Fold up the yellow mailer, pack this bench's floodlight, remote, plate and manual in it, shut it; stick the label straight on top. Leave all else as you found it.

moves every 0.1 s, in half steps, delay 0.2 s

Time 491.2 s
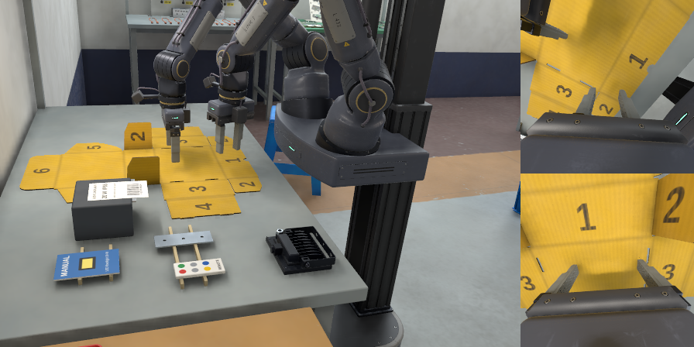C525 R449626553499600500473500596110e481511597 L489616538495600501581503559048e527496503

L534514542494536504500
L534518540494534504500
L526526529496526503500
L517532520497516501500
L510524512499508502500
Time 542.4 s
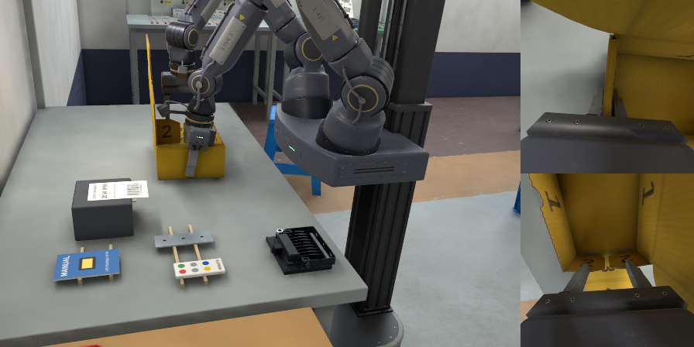C525 R451611581499600500403499476069e484502632 L464628525484598495476501597015e512502526

L482494486473502518500
L486492488471502517500
L488492492471504517500
L490494493473504513500
L493502496482502509500
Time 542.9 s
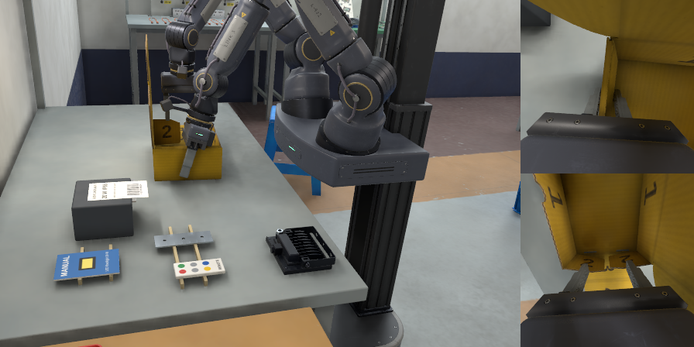C525 R451611581499600500403499476070e484502632 L460627522471593476477518596025e514505550

L496510500
L497518501
L497526501
L499530502
L499530502
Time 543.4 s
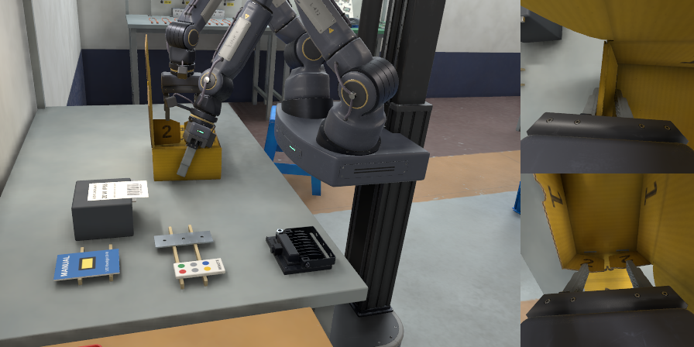C525 R451611581499600500403498476070e484503631 L459626521467589469478525594028e514508558

L499530502
L497528501
hold
hold
hold
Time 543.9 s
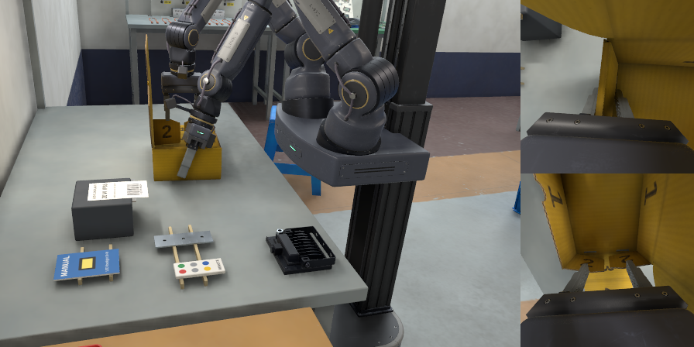C525 R451611581499600500403498476070e484503631 L459627521468589468477526594029e514508558

R509480505
R513458509500504496493 L496524503500502504492
R511462519496516491500 L494520504510502498500
R507482530492526485486 L492514507523504494500
R502492535490530484500 L492512507529504492486
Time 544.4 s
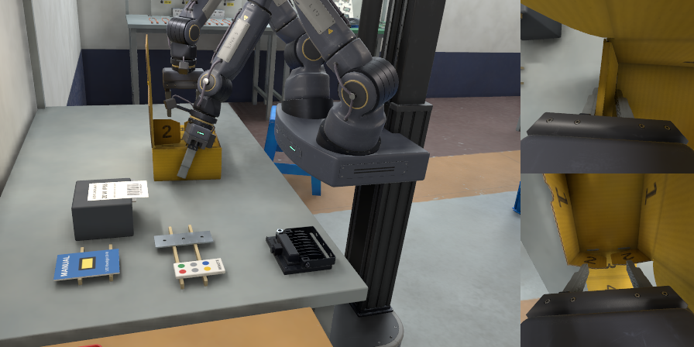C525 R453606582501600499402501479069e488500635 L459627521468590469477524594029e513507553

R501496537490532484494 L502510505529502492474
R503496538490532484500 L515516506523500494500
R502496539490532484493 L525522504515498492500
R502496539489530486500 L524522501504498488500
R503500538489530486495
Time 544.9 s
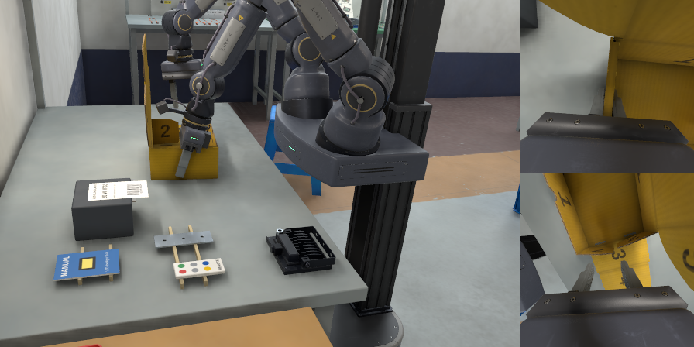C525 R453604592514598488401515507044e491500644 L458628524472596495480500598010e512502526

R501502537490532484500
R496506534490532484495
R493510535490532484500
R491514536492530485495
R489518535492530485500
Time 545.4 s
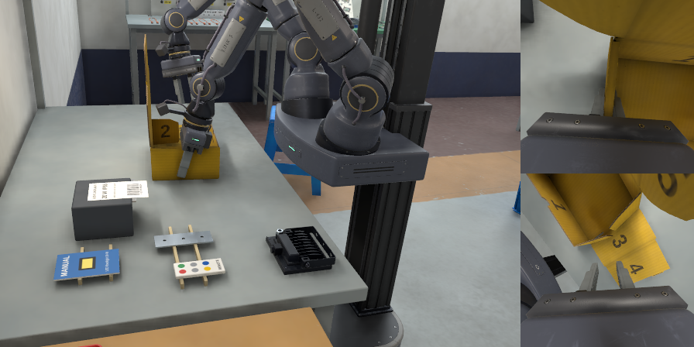C525 R453605602522594473411531533033e492502652 L459628524473596494480500598009e512502526

R489518535490532484495
R489516535490532484500
R488516532489530486495
R488518532489532486500
R487518534490532484495
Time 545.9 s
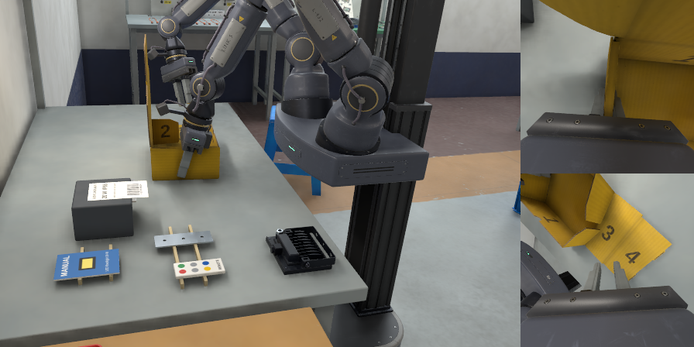C525 R449610612526587458430547553018e489508658 L459628524473596494480500598009e512502526

R489516535490532484500
R487516534490532484496
R487516534491530486500
R486516536491530486500
R486516536490532484500
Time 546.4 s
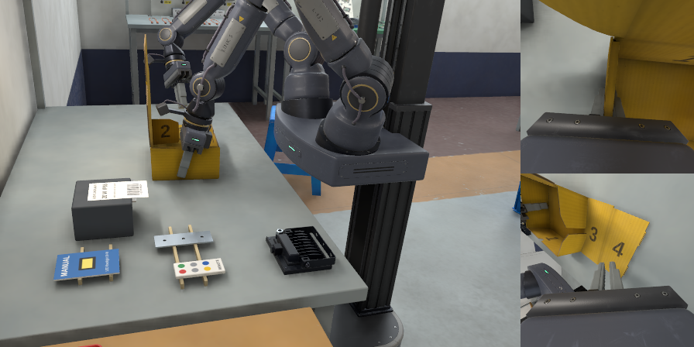C525 R445615622523578442456561565008e487514665 L459628524473596494480500598009e512502526

R486516531490530484492
R488514528493526487500
R492510520496520491500
R496504512496512495500
hold
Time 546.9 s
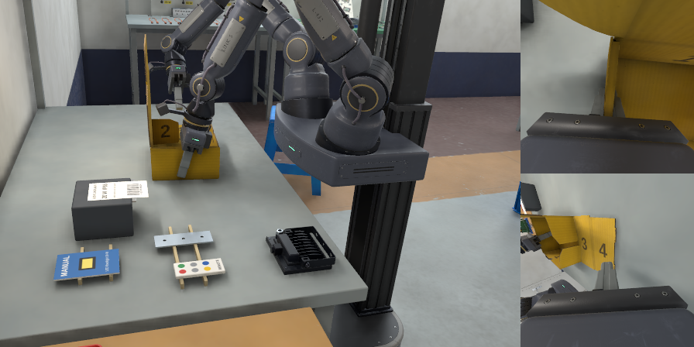C525 R441619630516571431483571568000e486521671 L459628524473596494480500598009e512502526

hold
hold
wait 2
R504498497
hold
R502498496
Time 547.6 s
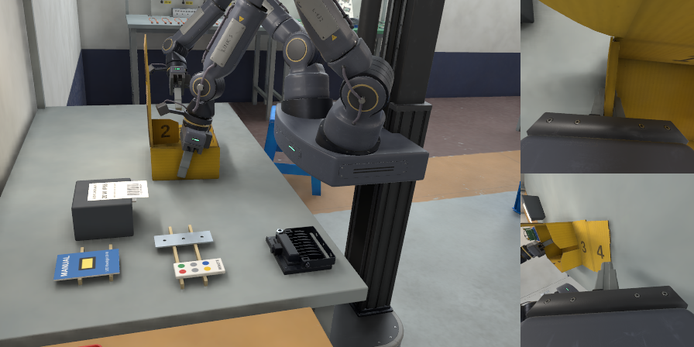C525 R441619632515569429486572568000e486521672 L459628524473596494480500598009e512503526

hold
hold
R500498500486500497500 L518522500518500496500
R498496499470502493500 L518522500534500499500
R501492485463502492500 L518522500540500500500
R507488468465500493500 L517522502536500500500
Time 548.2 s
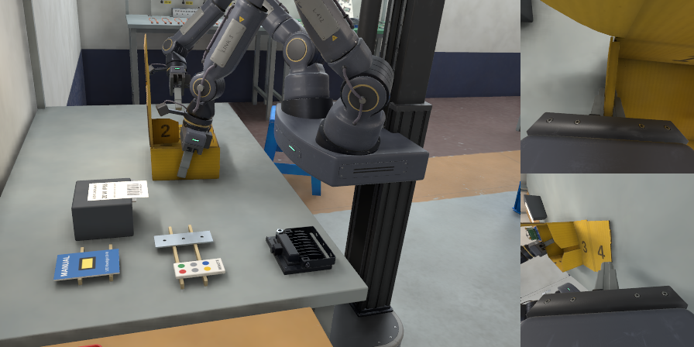C525 R441619631516564425487577562000e485526674 L459628524472596502480492598009e513503513

R514490438471500494500 L515522501523500498500
R520492409479500496500
R523492395489500499500
R522492401 L515522506498500495500
R515492431504500500500 L515522506493500492500
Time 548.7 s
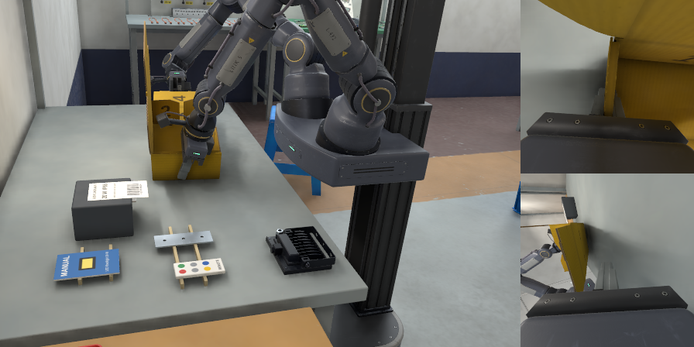C525 R444617616518541411492591540000e482532676 L459628523469592522481471594009e516507494

R508494466509500500500 L515522506487500491500
R505496487518500505500 L515524506479500489500
R504494488526500507512 L516524504472500488500
R506486480529500506500 L514522503470500489500
R508478471529500506538 L515522501474500489500
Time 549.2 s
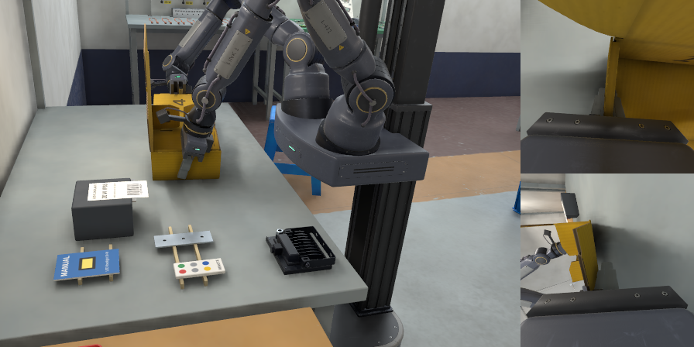C525 R446616603517550415490587548000e482524670 L459628524471595509480485597009e513503512

R509476469524500506500 L514522498482498491500
R508476466516500504540
R510472458506500501532
R512470446498500499520
R514484442496500500500
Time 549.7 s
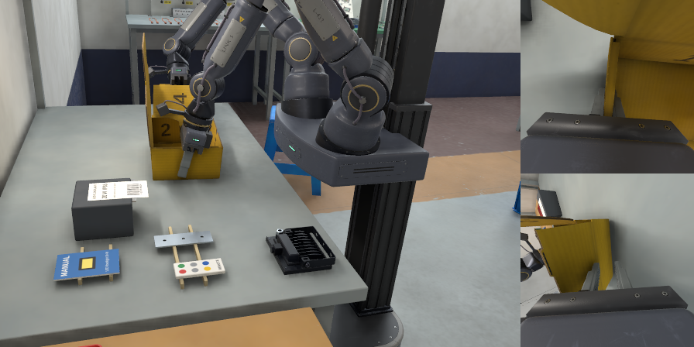C525 R448611595515567427487575565042e485512660 L459628524474596496480499598009e512502525

R514500442
R512512446502500501500
R513516448511500501506
R510518458523498503500
R509520473532498507500
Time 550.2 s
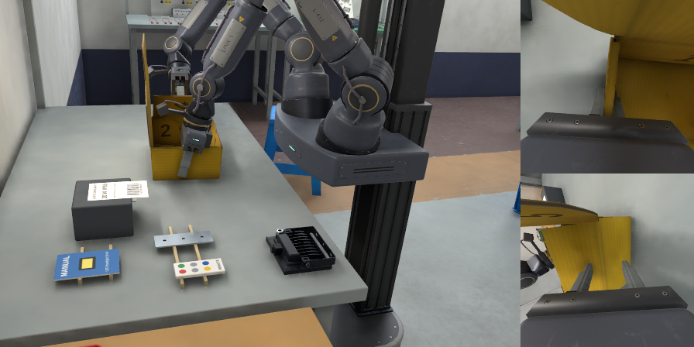C525 R451610581514567427487575565059e483512655 L459628524474597496480499598009e512502525

R505518487536500509500 L514522498500500496500
R504518493537500508500
R502520496538500506500
R501522498538500508494
R498526499538500513500
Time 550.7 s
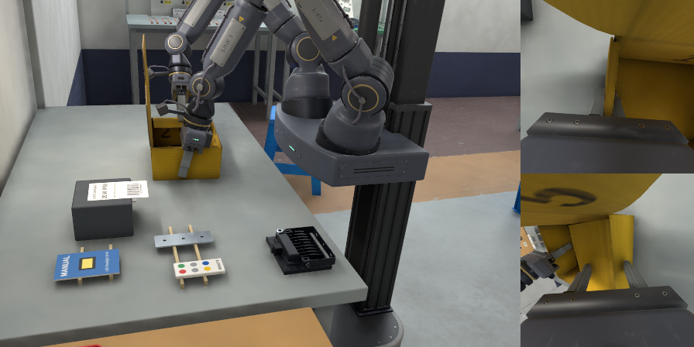C525 R452615576511585449483552584060e484504637 L459628524475597495480500598009e512503526

R498528499537502516490
R497530501535502520500
R495532502534502522494
R494536499530502524500
R494534499526504524500
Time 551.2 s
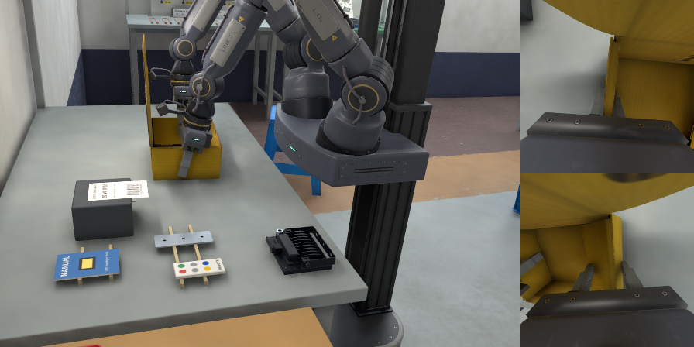C525 R451621576497598480480519596049e488500613 L459628524475597495480500598009e511503526

R496526500517504515500
R498518504510502507481
R497508510
R500502509499500502490
R498500513500500500490
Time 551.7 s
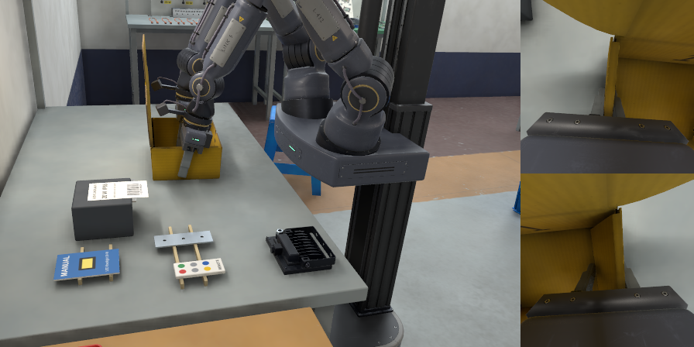C525 R450628578483599497481499598033e493501596 L459628524475597495480500598009e511503526

R498500517500500500490
R497498514502500501490
R498498513504500500490
R500498509504500500490
R499498506504502502491
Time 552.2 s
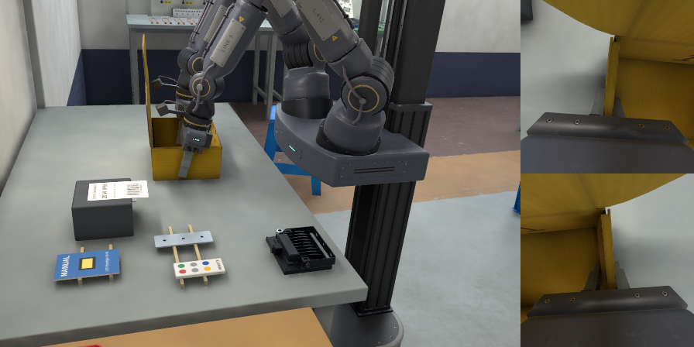C525 R449627579483598495480502598019e492501600 L459628524475597495480500598009e512503526

R501498503502502501493
R501500498502500501495
R501498498500500500495
hold
hold
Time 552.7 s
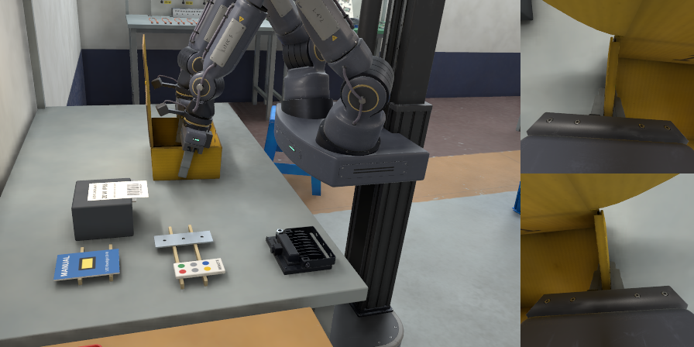C525 R449627580483598497480500598009e492500599 L459628524475597495480500598009e512503526

hold
R501500498500500500510
R501500498500500500506
hold
hold
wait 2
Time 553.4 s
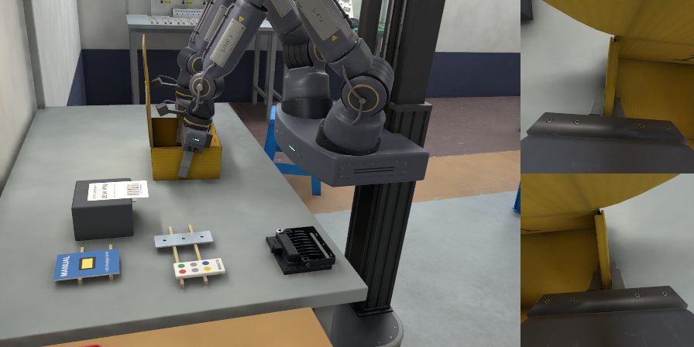C525 R449627580483598496480500598015e492501599 L459628524475597495480500598009e512503526

R496498503504500505505
R486498506511500517500
R479498505517498524509
R480494503519498528500
R485492503519498528500
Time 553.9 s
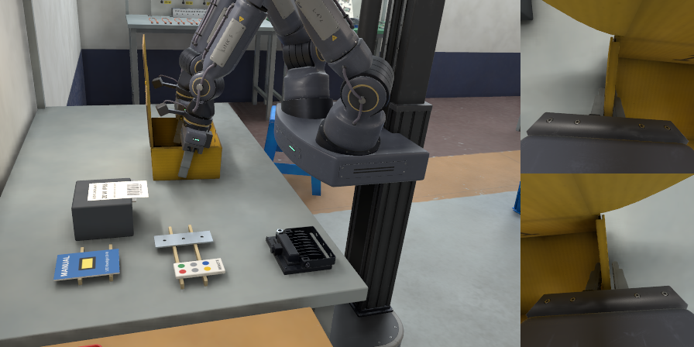C525 R446627581473596503480491598024e497501590 L459628524475597495480500598009e512503526

R487492503519496525500
R489498503515496519500
R493506505
R497514505
R497522505
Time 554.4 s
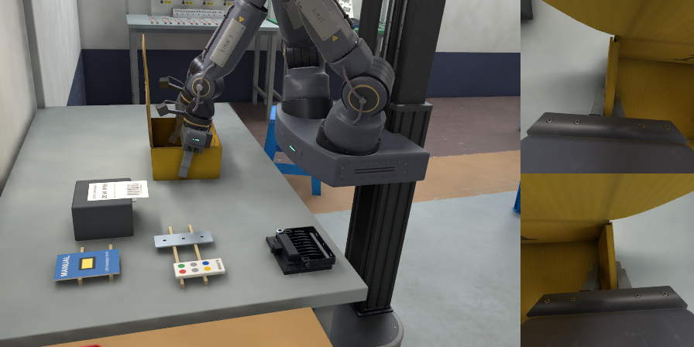C525 R443626581456589514480475595026e510507571 L459628524475597495479500598009e511503526

R499526506
R500528504
hold
hold
hold
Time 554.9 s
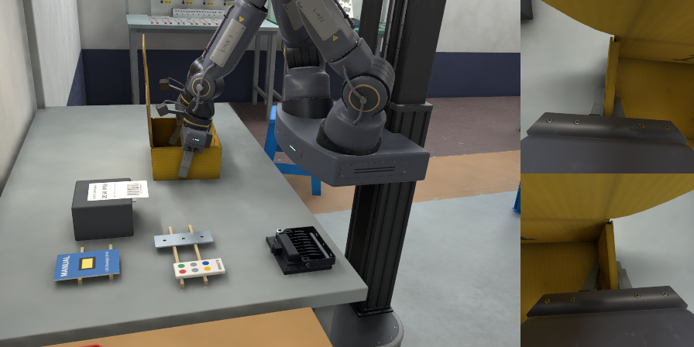C525 R443627581456589514480476595027e509508571 L459628524475597495479500598009e511503526

hold
hold
hold
R500500500500500500500 L500500500500500500500
hold
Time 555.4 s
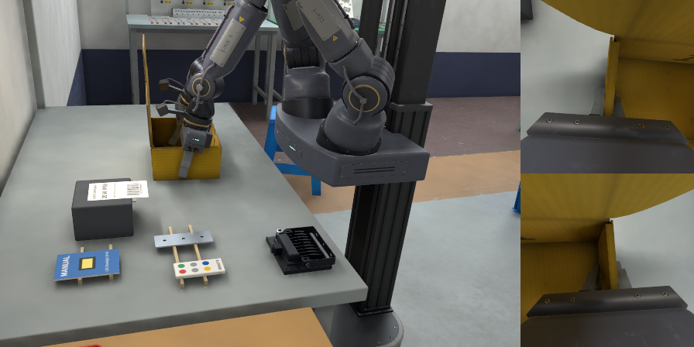C525 R443627581457589514480476595026e509508571 L459628524475597495479500598009e511503526

hold
hold
hold
R502498501500500500500 L502498501
hold
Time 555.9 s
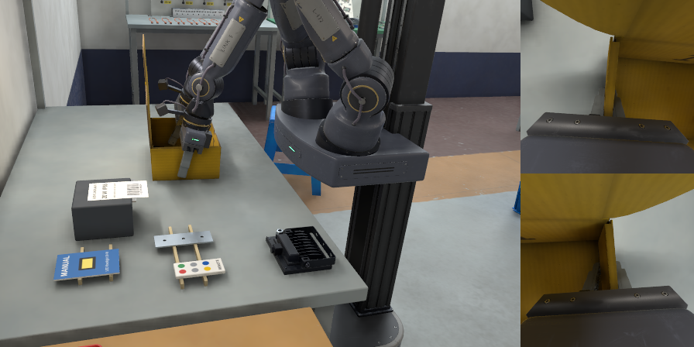C525 R443627581458590513480477595026e508507572 L459628524475597495479500598009e512503526

hold
hold
R502500501501500503505 L502500501500500500521
hold
hold
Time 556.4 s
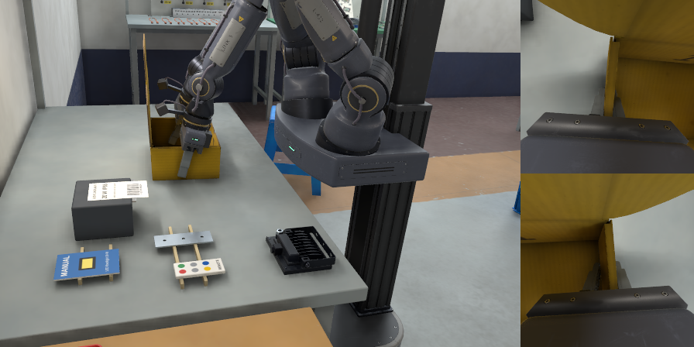C525 R443627581458590512480478595025e508507573 L459628524475597495479500598009e512502526

hold
hold
hold
R502502501500500500500 L502498501500500500503
R504504502499500497500 L508484502499500493500
